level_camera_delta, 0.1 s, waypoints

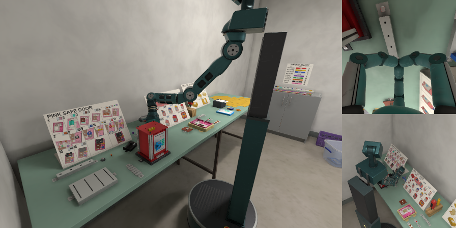R -119 506 972, 0 100 0, -13 0 99, 4, tips 0 -11 135, 9 5 135, -8 5 135. Base. Camera 559, 0 35 94, 100 -1 0

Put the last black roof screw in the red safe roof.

R471490498500500500496t500505497i492496494m507496494 B500500500
